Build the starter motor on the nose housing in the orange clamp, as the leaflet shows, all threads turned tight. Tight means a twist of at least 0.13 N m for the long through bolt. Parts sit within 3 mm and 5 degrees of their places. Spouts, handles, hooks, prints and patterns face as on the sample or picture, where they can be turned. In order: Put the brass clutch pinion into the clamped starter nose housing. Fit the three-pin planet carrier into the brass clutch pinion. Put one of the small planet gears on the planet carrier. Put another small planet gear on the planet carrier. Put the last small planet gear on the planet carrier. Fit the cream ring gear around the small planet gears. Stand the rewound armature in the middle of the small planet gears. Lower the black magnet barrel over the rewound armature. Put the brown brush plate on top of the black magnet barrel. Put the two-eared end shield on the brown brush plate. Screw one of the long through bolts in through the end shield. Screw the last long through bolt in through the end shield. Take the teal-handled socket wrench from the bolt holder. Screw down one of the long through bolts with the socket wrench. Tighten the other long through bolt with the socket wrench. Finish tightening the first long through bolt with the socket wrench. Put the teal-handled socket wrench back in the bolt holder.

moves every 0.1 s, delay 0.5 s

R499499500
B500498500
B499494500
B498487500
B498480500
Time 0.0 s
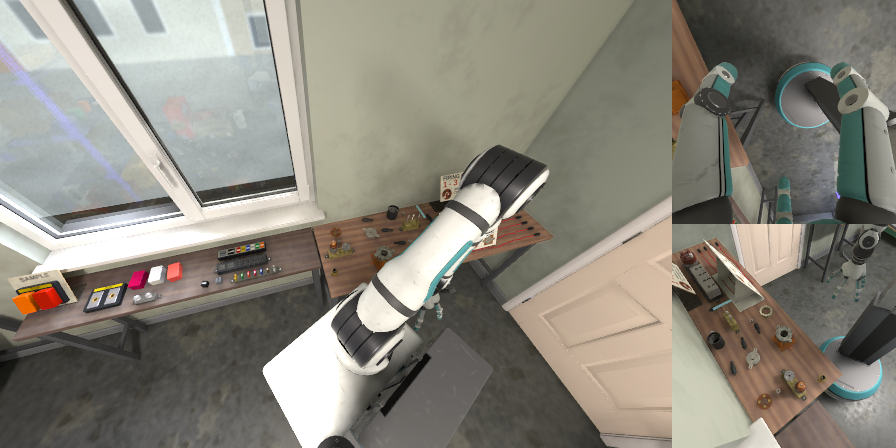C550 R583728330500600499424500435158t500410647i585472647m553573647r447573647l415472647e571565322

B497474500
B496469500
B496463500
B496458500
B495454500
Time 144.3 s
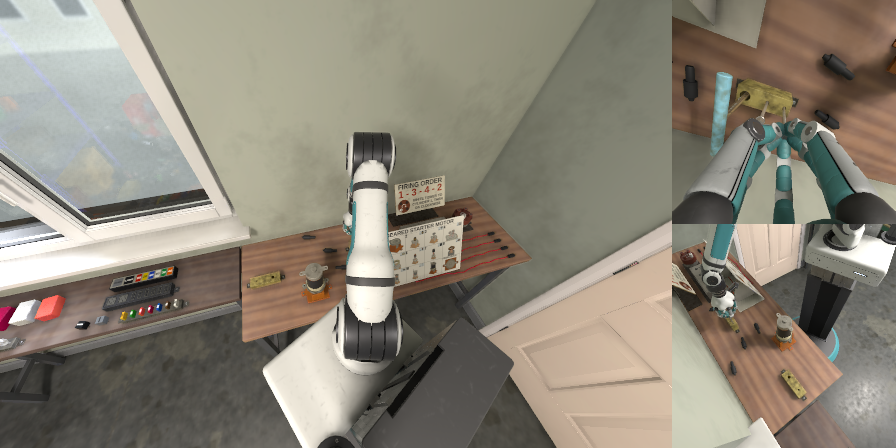C550 R523716415500600500405500532005t500490646i510497647m506509646r493509646l490497647e521571352

R486478473500471500500
R482476466500470500500
R478474461500469500500
R477474459500468500500
R477474457499467500500
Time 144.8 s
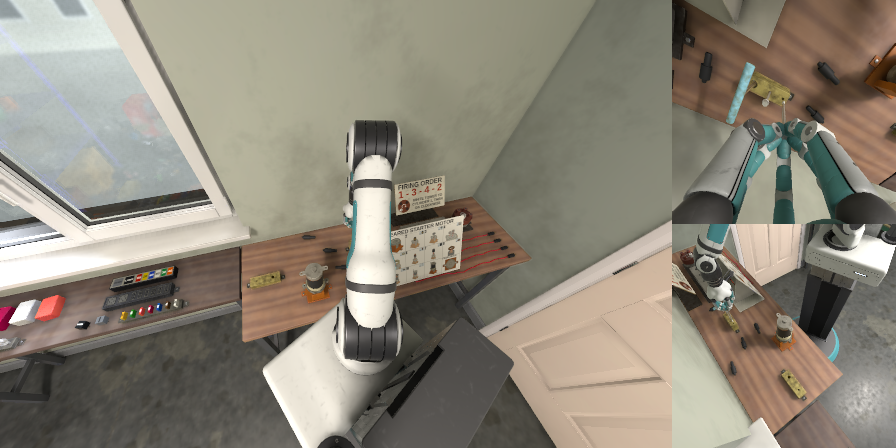C550 R521702412500600500400500508005t500490646i510497647m506509646r493509646l490497647e520561344

R477475457499467500500
R477475457499467500500
R477475458499468501500
R477475459499468501500
R479477461500469500500i481507486m490486490
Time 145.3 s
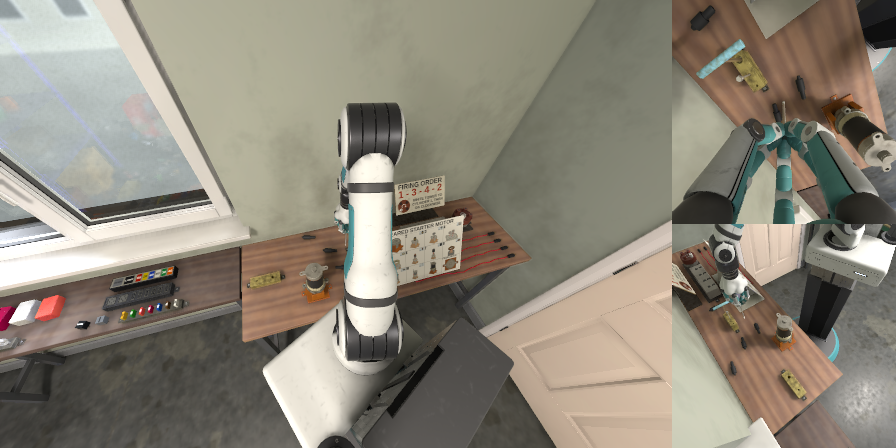C550 R511689394500600501412501453005t500490646i510497647m506509646r493509646l490497647e515546326

R482482465500470500500
R485488471499472500500
R489495480499474501500
R493501487499477501500
R497502494499485500500
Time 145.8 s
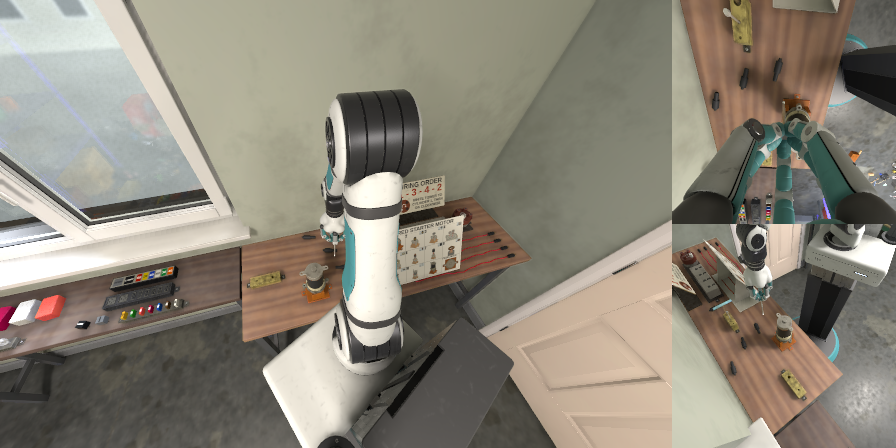C550 R499676372500600500455500411005t500490646i510497647m506509646r493509646l490497647e513536303

hold
hold
R501500500500501501500
hold
hold
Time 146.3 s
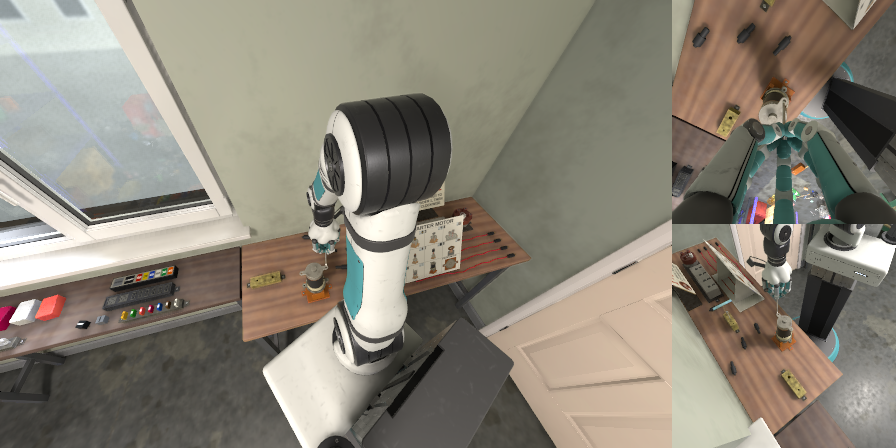C550 R492672360500600500501500400005t500490646i510497647m506509646r493509646l490497647e514535295

hold
hold
hold
R502500501
hold
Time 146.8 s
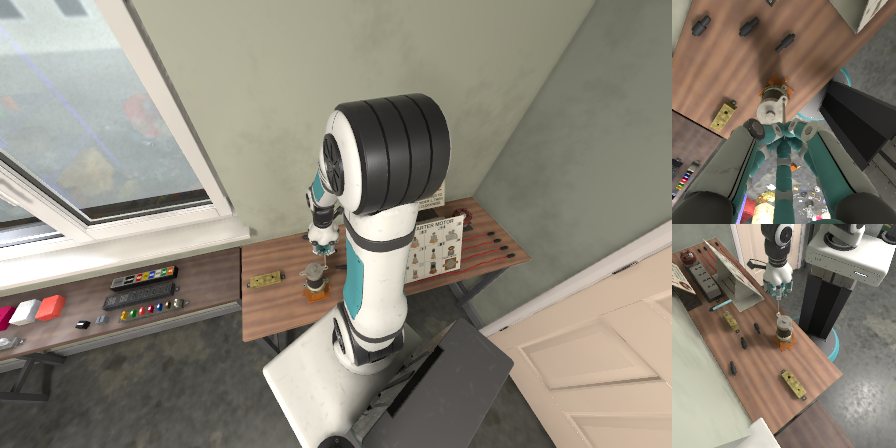C550 R492672360500600500502500400005t500490646i510497647m506509646r493509646l490497647e514535295

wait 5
R500501500501500499500
R500503500502500497500i481508486m491487490
R500504500503500497500
R500505500
R501505500
R501505500
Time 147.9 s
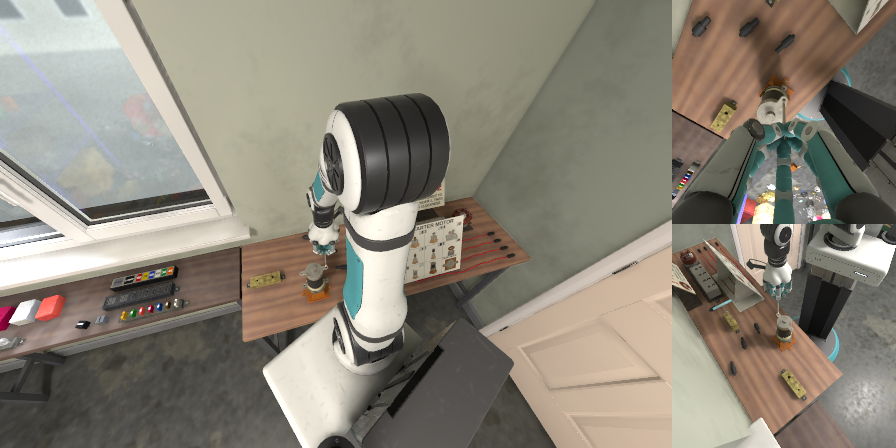C550 R492673360500600500502500400005t500490646i510497647m506509646r493509646l490497647e514535295

R501499500
hold
hold
hold
hold
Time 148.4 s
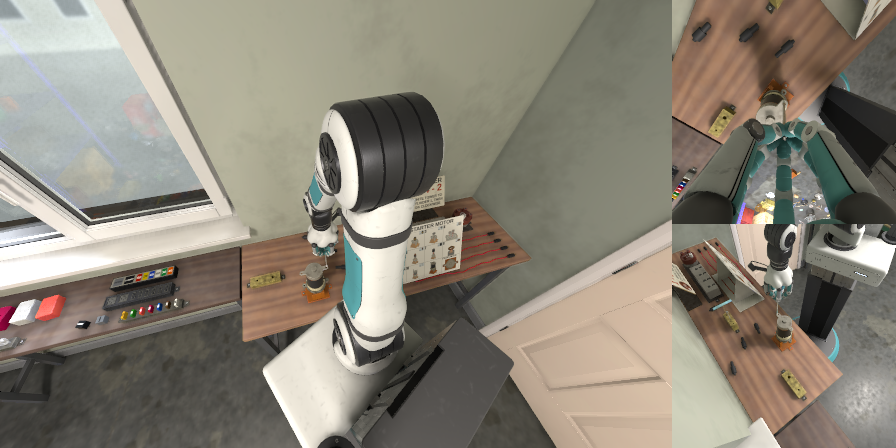C550 R492675361503600503502503400005t500490646i510497647m506509646r493509646l490497646e513535297

hold
hold
R501497499
R501494499
R501494500
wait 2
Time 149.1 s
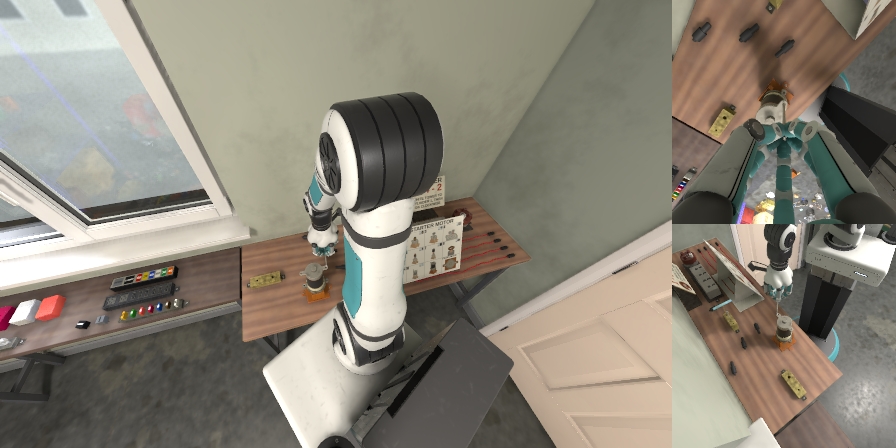C550 R492675360503600503502503400005t500490646i510497647m506509646r493509646l490497646e513535296

hold
hold
hold
hold
R500501500499500501500
R500502500497500502500
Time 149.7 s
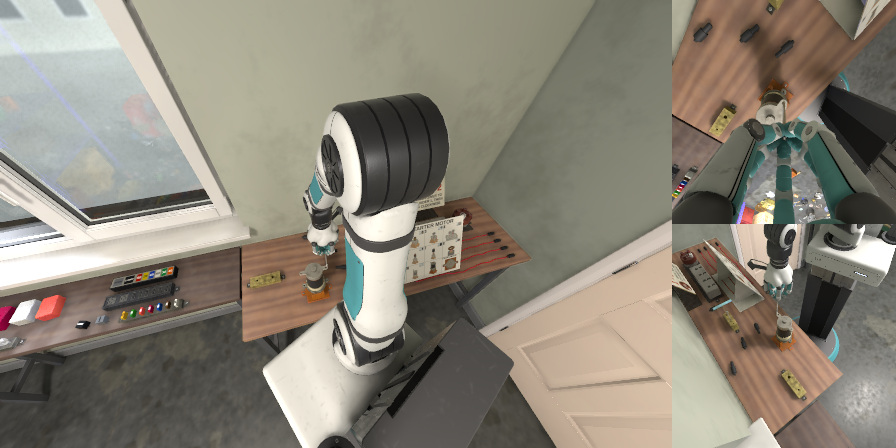C550 R492673360503600503502503400005t500490646i510497647m506509646r493509646l490497646e514535295

R501504501496500502500
R501505501
R501506500
R501505499
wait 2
R500501500
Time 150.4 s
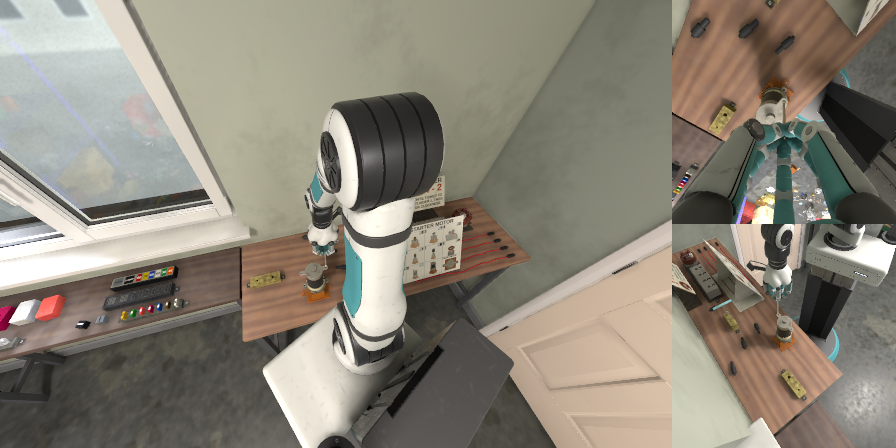C550 R492675361501600499502499400005t500490646i510497647m506509646r493509646l490497646e513535298

R500510500
R501521500
R501530499
R501535500
R501536499i481509485m492487491l518506487
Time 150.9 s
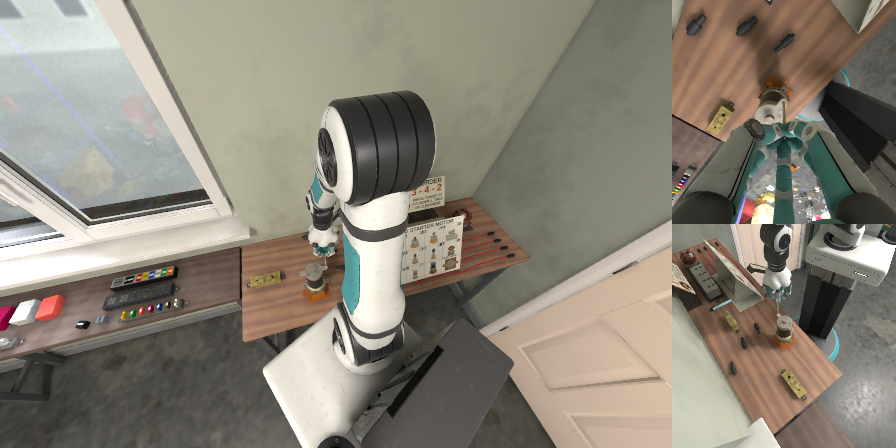C550 R492676361501600499502499400005t500490646i510497647m506509646r493509646l490497646e512536300

R501534499
R501527499
R501519499
R501509499
hold
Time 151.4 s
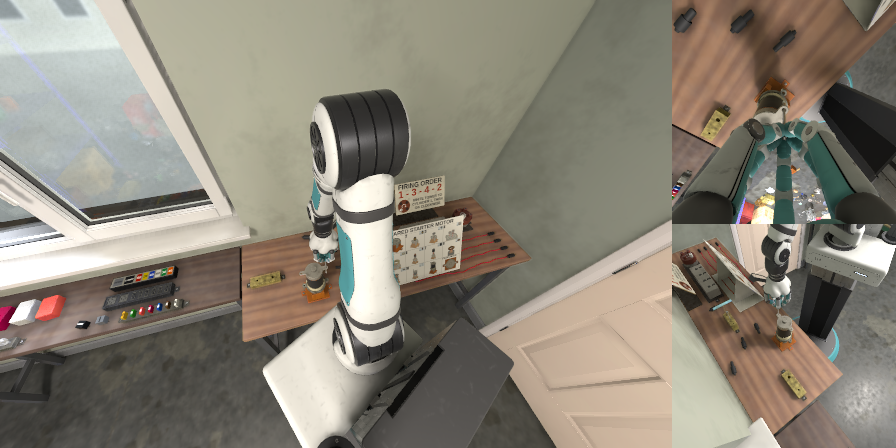C550 R492690361501600499502499400005t500490646i510497647m506509646r493509646l490497646e507541314

hold
hold
hold
R501500500
R501501500499500499500
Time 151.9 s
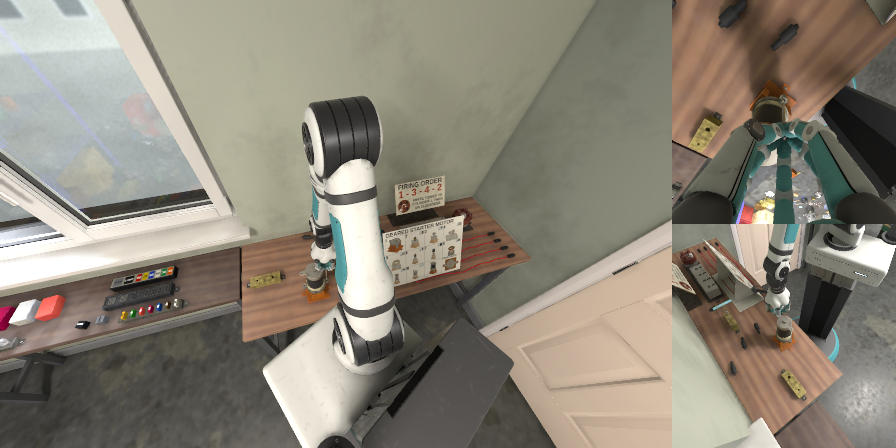C550 R492701360501600499502499400005t500490646i510498647m506509646r494509646l490498646e505545322

R500502500
R500504500i480508486m491487491l518505488
R501504499
hold
hold
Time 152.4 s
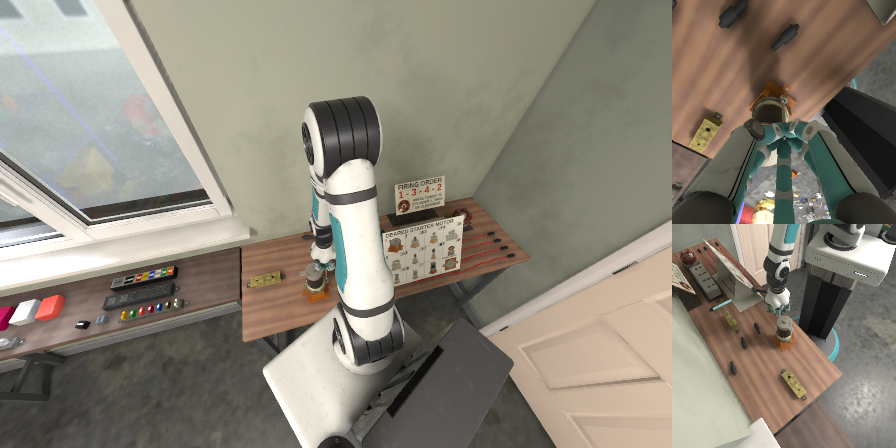C550 R492702360501600498502498400005t500490646i510498647m506509646r494509646l490498646e504546323

R501500500500524500500
R501500500500549500500
R502500499500559500500
R501500499500559500500
R501500499500558500500
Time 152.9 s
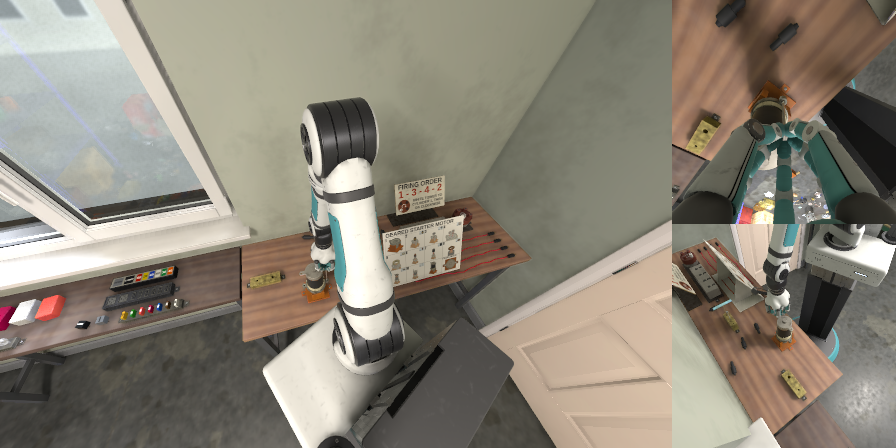C550 R492703360502600498502498400005t500491646i510498647m507509647r494509646l491498646e504546324

R501500499500557501500l517504489
R501500498500555501500
R501500498500554500500
R500500498500553500500
R500500498500553500500
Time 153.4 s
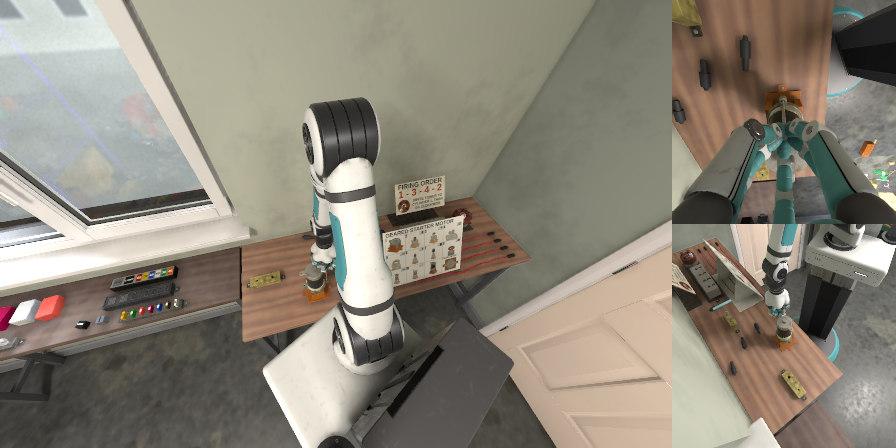C550 R492703360500600497418498443005t500490646i510497647m507509647r494509646l491498646e504546324

R500500499500552500500
R499500499500550500500
R499500499500549500500
R499500499500549500500
R499500499500548500500
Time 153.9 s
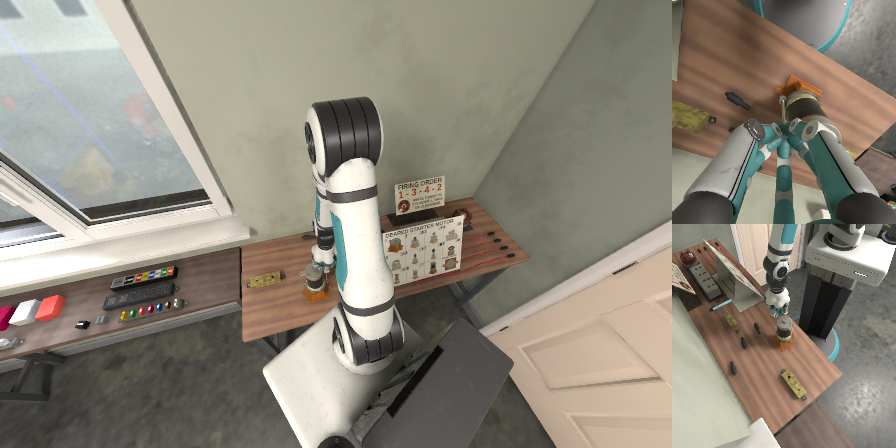C550 R492703360497600500408498539005t500490646i510497647m507509646r494509646l491497646e505546324

R499500499500547501500
R499500500500547501500
R499500500500548500500
R499500500500548500500
R499500500500547500500
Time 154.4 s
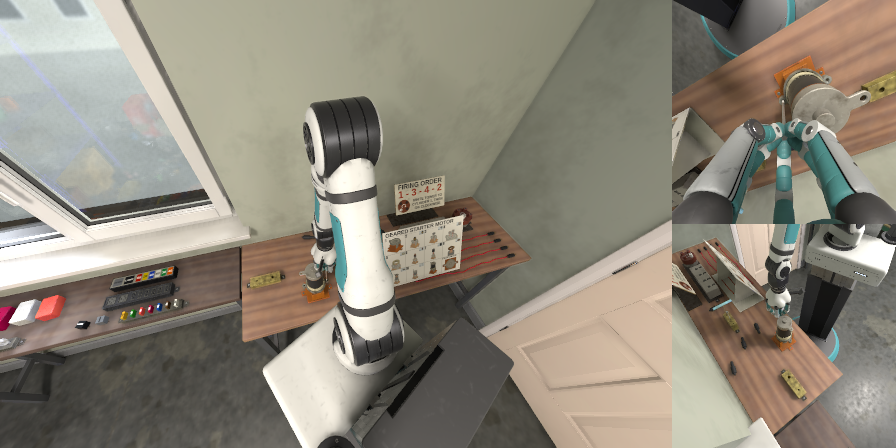C550 R492703360498600502474498596005t500490646i510497647m506509646r494509646l490497646e504546323

R499500500500547500500
R499500500500547500500t500511493l517506489
R500500501501548500500
R500500501501549500500
R500500501500551500500
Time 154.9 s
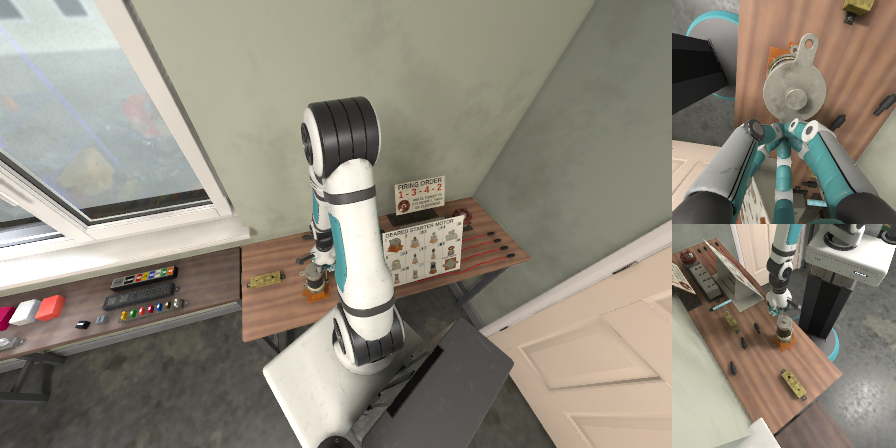C550 R492703360500600502557498582005t500491646i510498647m506509646r494509646l490497646e504546323

R500500501500552501500
R500500501500553500500
R501500501500555500500
R501500501501556500500
R501500500501546500500
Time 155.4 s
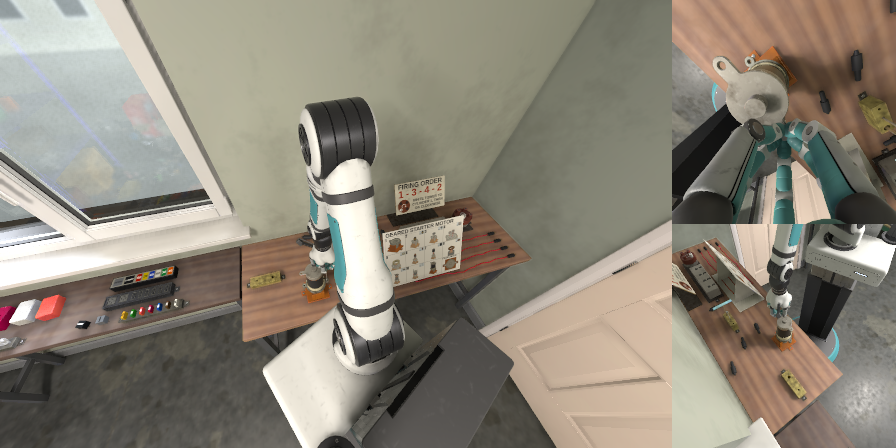C550 R492703360503600502600497506006t500491646i510498647m506509647r494509646l490498646e503546323

R501500500500524500500
Rr511485488l517504489
hold
hold
Rt500506497i489505493m495493496r506491494l510503495
